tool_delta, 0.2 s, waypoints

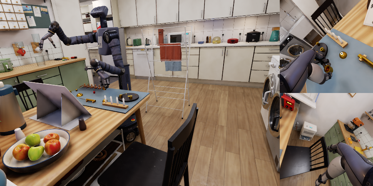R -873 83 1592, 0 100 0, -85 0 -53, 96, tips 15 -12 123, 21 106 124, 4 106 125, -13 107 122, -28 104 102. L -327 417 1300, -1 100 0, -80 -1 60, 17, tips 15 -28 124, 24 -60 126, 7 -60 125, -10 -43 56, -22 -42 51. Base. Camera 1270, -3 35 93, 100 7 0

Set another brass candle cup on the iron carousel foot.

R500500500t500500500 L468457499501499472485t502485496i498509497m499505498r500500500l500500500 B500500500
